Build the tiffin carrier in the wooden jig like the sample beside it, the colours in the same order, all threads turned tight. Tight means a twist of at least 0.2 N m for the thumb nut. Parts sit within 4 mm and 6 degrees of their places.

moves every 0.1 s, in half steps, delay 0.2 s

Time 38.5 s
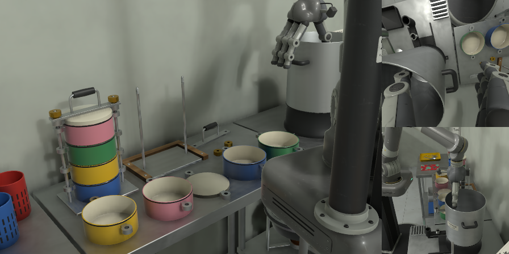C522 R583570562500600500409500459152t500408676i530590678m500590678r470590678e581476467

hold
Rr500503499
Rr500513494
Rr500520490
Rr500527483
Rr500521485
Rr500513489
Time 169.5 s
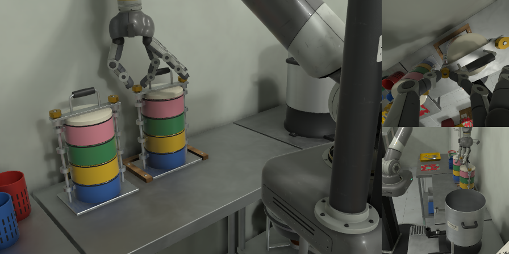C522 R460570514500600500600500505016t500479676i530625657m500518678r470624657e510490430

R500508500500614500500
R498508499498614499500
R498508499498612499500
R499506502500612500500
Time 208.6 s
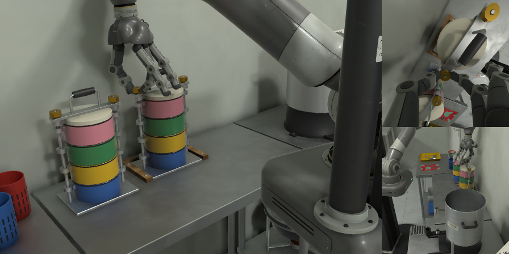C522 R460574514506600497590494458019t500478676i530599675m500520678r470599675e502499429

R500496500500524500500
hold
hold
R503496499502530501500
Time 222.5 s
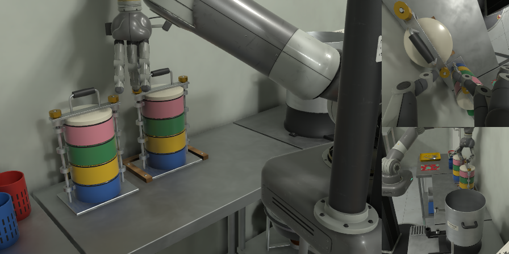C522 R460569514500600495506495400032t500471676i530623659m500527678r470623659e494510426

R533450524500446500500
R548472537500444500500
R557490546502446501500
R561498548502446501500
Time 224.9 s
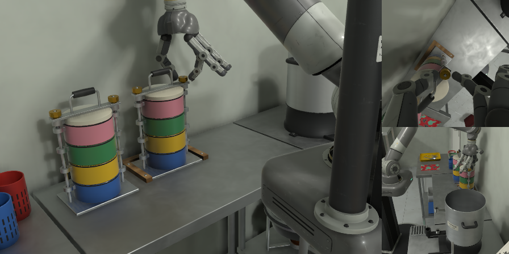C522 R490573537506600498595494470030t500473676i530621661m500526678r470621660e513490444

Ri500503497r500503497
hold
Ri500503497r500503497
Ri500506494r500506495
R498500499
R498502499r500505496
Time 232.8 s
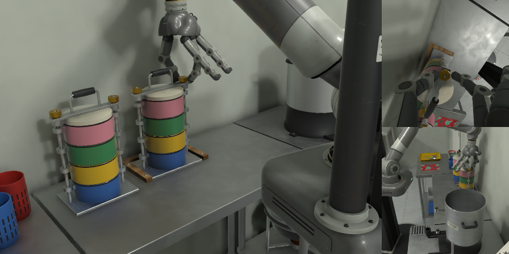C522 R490574536505600497586494449025t500474676i530625656m500523678r470622660e510493443

Rt500505498i500498501m500494498r500503497
Rt500514496i500494505m500485494r500500499
Rt500517495i500493506m500482492r500496503
R500500500500510500500t500512496i500492506m500486494r500493505
R500500500500528500500t500513495i500492506m500483493r500495504
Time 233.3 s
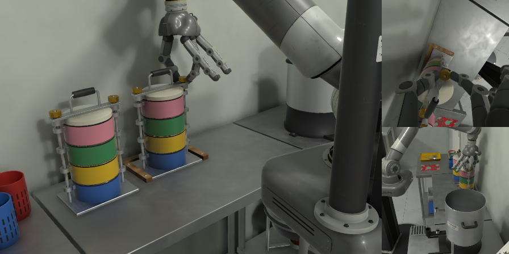C522 R490574536505600497586494449020t500476676i530621659m500519678r470618663e510493443

R500500500500542500500t500515495i500492506m500480492r500497502
R500500500500544500500t500514495i500492505
R502500501500544500500t500515495i500492505m500479491r500499501
R502500501500546500500t500516494i500492505m500476490r500497502
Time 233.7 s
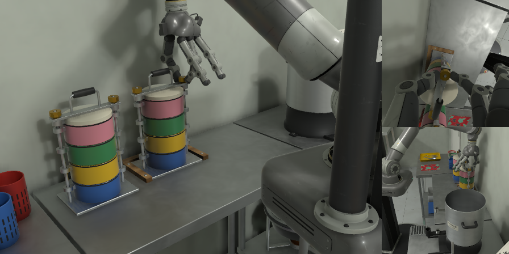C522 R490574536504600496571494430019t500477675i530612667m500519678r470609669e508495443

R502500501500536500500t500518493i500492505m500473488r500496502
Ri500492504r500498501
Ri500493504r500498501
Ri500494503r500496502
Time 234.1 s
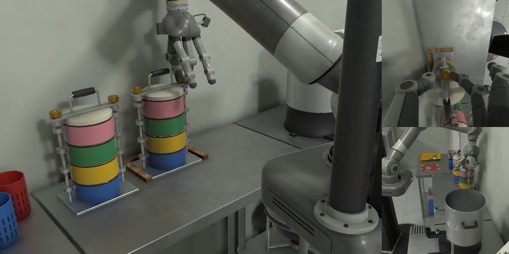C522 R490574536503600495549494413019t500477675i530602673m500519678r470605672e505498443

hold
R502500501500512500500
R502500501500528500500r500496502
R500500500500538500500
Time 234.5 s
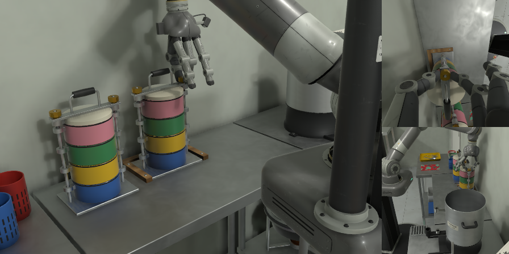C522 R490574536503600495549494413019t500477675i530595676m500519678r470602673e505498443

R500500500500540500500
R500500500500532500500r500497501
R500500500500516500500
hold
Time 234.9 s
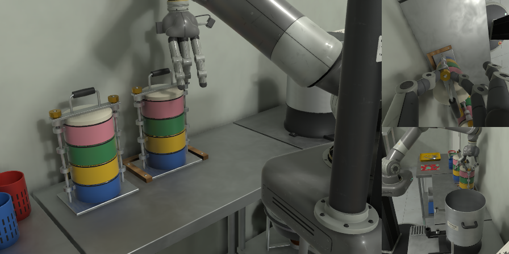C522 R490574536502600494524494403019t500477675i530595676m500519678r470599675e502501442

Rr500498501
hold
R500500500500510500500
R500500500500528500500
R500500500500530500500
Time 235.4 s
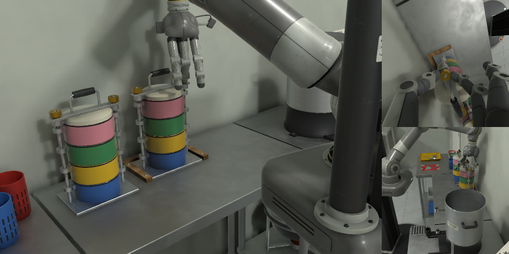C522 R490574536501600494520494402019t500477675i530595676m500519678r470595676e501502442

R500500500500516500500
hold
hold
Rt500509497m500486495
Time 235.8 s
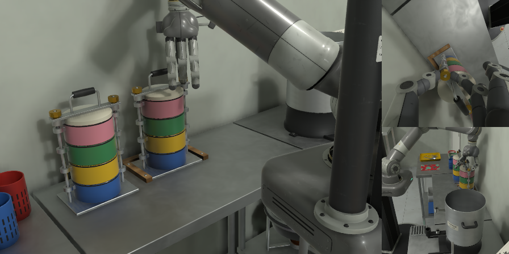C522 R490574536501600494504494400019t500477675i530595676m500519678r470595676e499504442

Rt500501500m500499500
Rt500498500m500501500
Rt500497500m500502500
Rt500496500m500503500
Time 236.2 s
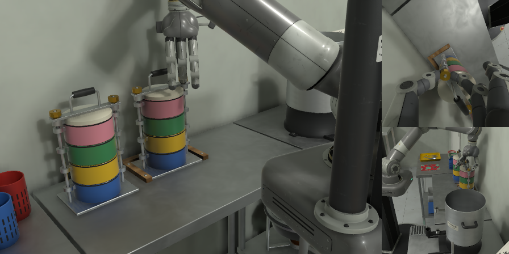C522 R490574537501600494504494400021t500476676i530595676m500521678r470595676e499504442

hold
Rt500499500i500504498m500503500r500504498
Ri500516491r500516491
R502500501500480500500t500499500i500522487r500522487
R500500500500442500500i500519488m500501500r500518488
R500498500500418500500i500514490r500514490
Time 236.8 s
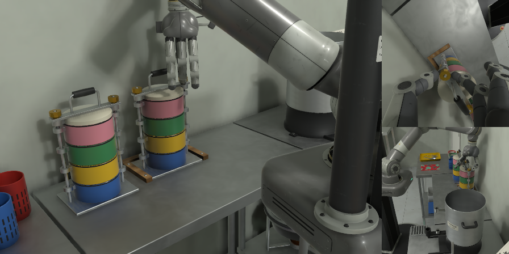C522 R490574536500600494504494400029t500473676i530600674m500525678r470600674e499504442

R501498498500412500500i500508493r500509493
R500500500500410500500i500505495r500506495
R500500500500410500500i500503497e529472502
R500498500500436500500
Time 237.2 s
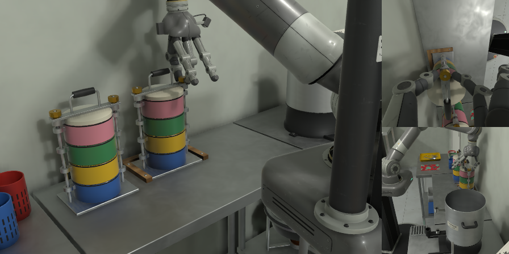C522 R490574536504600495556494417030t500472676i530621660m500526678r470622659e505498443

R499498497500478500500
R500500500500504500500r500502498
hold
hold
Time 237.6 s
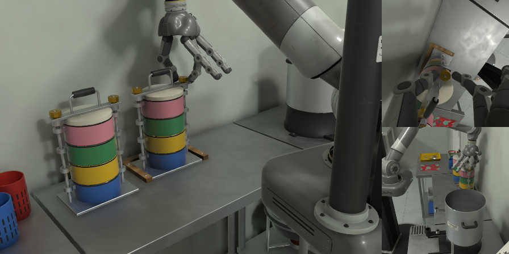C522 R490574536505600497587494451031t500472676i530624657m500526678r470623658e510493443

hold
Rt500504500m500496500r500502498
Rt500505500m500495500
Rt500505500m500495500
Rt500505500m500495500
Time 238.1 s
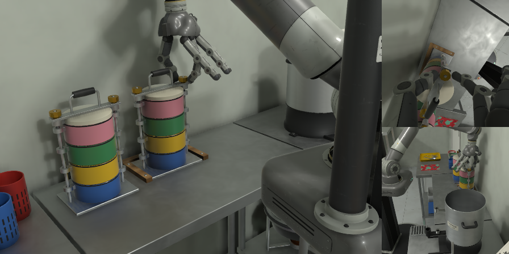C522 R490574536505600497586494449029t500472676i530624657m500525678r470623659e510494443

Rt500504499m500494498r500502498
Rt500510496i500495505m500483493r500499501
Rt500517493i500493506m500474488r500495504
Rt500518492i500493506m500472487r500492506
R500498500500502500500t500519492i500492506m500471487r500491507
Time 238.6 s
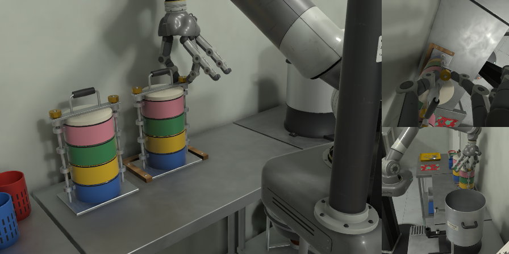C522 R490574536505600497585494448021t500476676i530624658m500521678r470621660e510494443

R503498499500518500500i500492506r500492506
R503496499500536500500t500518493i500492506r500492505
R503496499500544500500i500492505r500495503
R502496501500546500500i500492505m500472488r500496502
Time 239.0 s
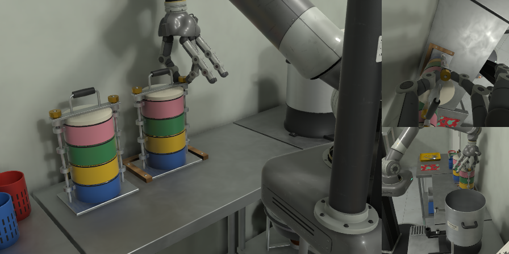C522 R490574536505600496582494443019t500477675i530614666m500520677r470612667e509494443

R502498501500546500500i500494504r500494503
R503498499500542500500i500494503r500494503
R501498498500526500500i500496502r500494503
Rr500494503
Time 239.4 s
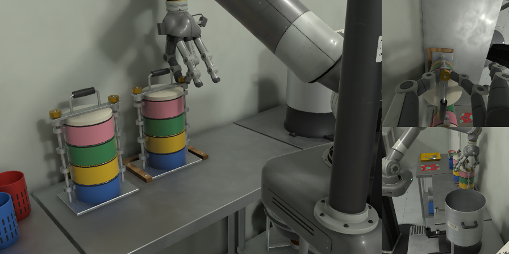C522 R490574537504600495558494419019t500478675i530605672m500519678r470604672e505498443

Ri500497501r500495502
hold
R500498500500504500500i500497501r500497501
R502498501500514500500i500496501
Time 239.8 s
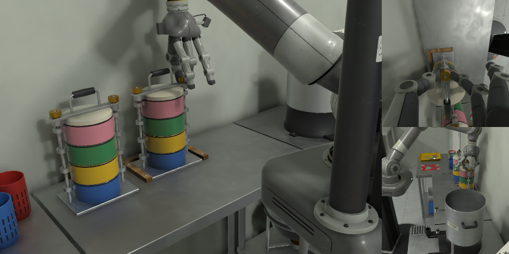C522 R490574536503600495549494413019t500477675i530600674m500519678r470597675e504499443

R503498499500526500500
R501498498500532500500
R501498498500530500500
R501498498500518500500
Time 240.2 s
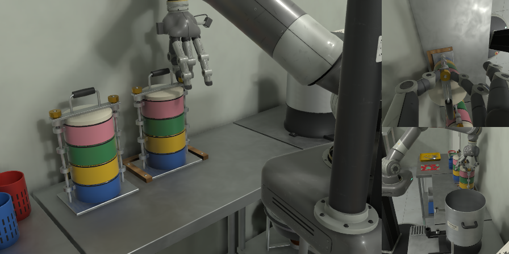C522 R490574537503600495541494409019t500477675i530595676m500519678r470595676e503500443

hold
hold
R500498500500512500500
R500498500500524500500
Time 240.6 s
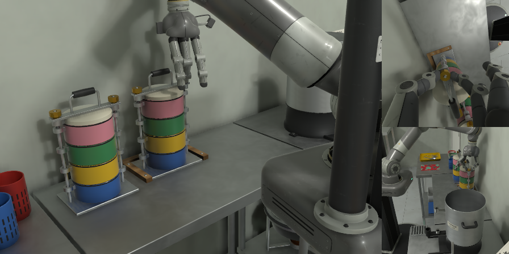C522 R490574536502600494528494404019t500477675i530594676m500519678r470594676e502502442

R501498498500528500500
R501498498500526500500
R501498498500516500500
hold
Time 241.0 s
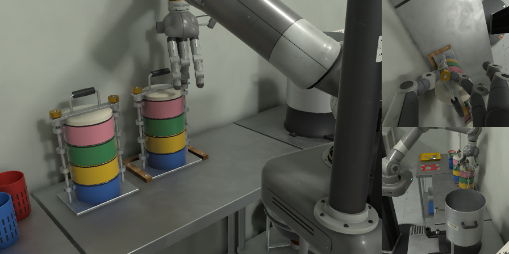C522 R490574536501600494515494401019t500477675i530594676m500519678r470594676e500503442

R500498500500502500500
hold
Rt500514495m500479491
Rt500505499m500493498
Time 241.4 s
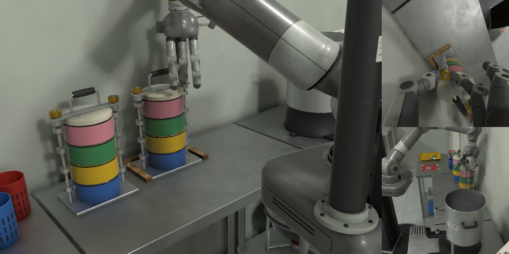C522 R490574536501600494508494400019t500477675i530594676m500519678r470594676e500504442

Rt500499500m500501500
Rt500498500m500502500
Rt500497500m500503500
Rt500497500m500503500
Rt500497500i500504498m500503500r500504498
Rt500499500i500512494r500513494
Ri500516491m500502500r500520489
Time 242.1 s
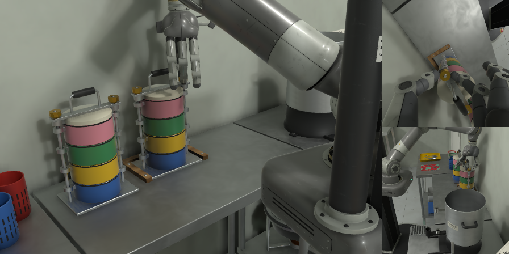C522 R490574536501600494507494400026t500474676i530594676m500523678r470594676e500504442

Ri500520488r500519488
R503500499500494500500i500514491r500514490
R503500499500460500500t500499500i500510493r500510492
R500500500500424500500i500508494r500507494
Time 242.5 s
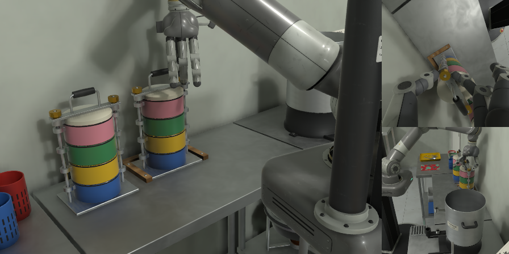C522 R490574536501600494507494400030t500472676i530607669m500525678r470610668e500504442

R500498500500410500500i500506495
R500498500500408500500i500504497
R500498500500408500500r500501499
R500500500500416500500
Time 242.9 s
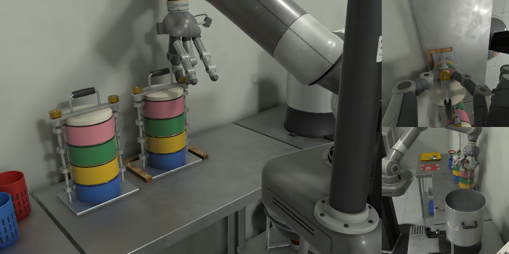C522 R490574536503600495545494411031t500472676i530622659m500526678r470623659e505498443

R500500500500454500500
R500500500500494500500
R500500500
hold
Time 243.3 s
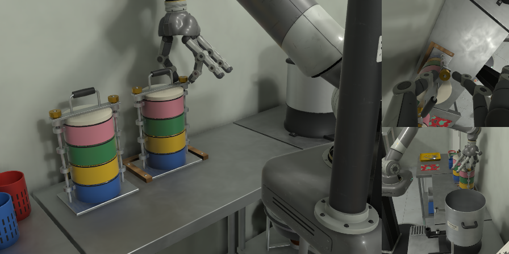C522 R490574536506600497590494457031t500472676i530625657m500526678r470624657e511492444

hold
hold
Rt500505500m500495500
Rt500506500m500494500
Rm500494500
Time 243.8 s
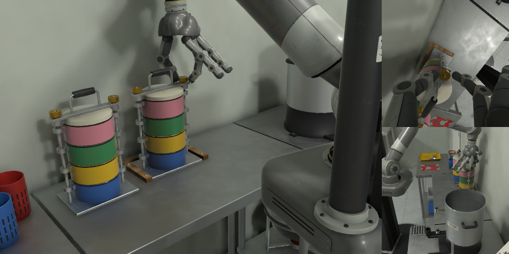C522 R490574536506600497589494455031t500472676i530625657m500526678r470624657e511492444

Rt500500499m500494500
Rt500504499m500494498
Rt500512496i500497503m500484493r500495504
Rt500519493i500493506m500475488r500493506
Rt500521492i500491508m500472487r500492506
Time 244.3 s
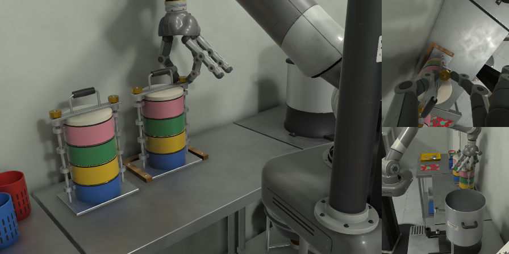C522 R490574536506600497589494455022t500475676i530625657m500520678r470624657e511492444

R500498500500504500500i500492506r500492506
R500498500500518500500i500492506r500492506
R500498500500534500500i500494505m500472487r500492505
R500498500500542500500r500492505
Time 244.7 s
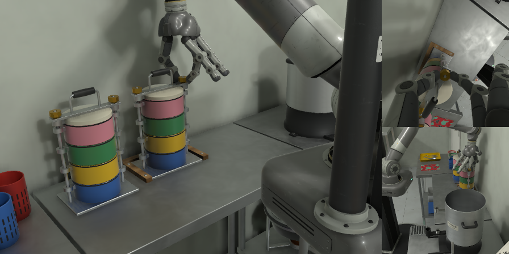C522 R490574536505600497588494454019t500477676i530616665m500519678r470616664e511493444

R502498501500544500500i500499500r500492505
R500498500500544500500i500498501r500492505
R500500500500540500500i500495503r500492504
R500498500500526500500i500494503r500492504
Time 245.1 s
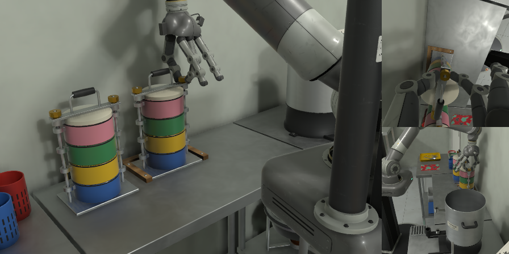C522 R490574537504600495568494427019t500477676i530608670m500519678r470605671e508495443

hold
Ri500496502r500496502
Ri500495502
Rt500514495i500496502m500478491r500499500
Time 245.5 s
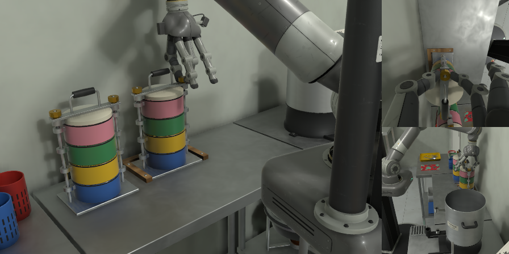C522 R490574536504600495557494418019t500477676i530602673m500519678r470596676e506497443

R500500500t500505499i500501500m500492498r500501500
Rt500499500i500503498m500501500
Rt500498500m500502500
R500500500t500497499m500503499
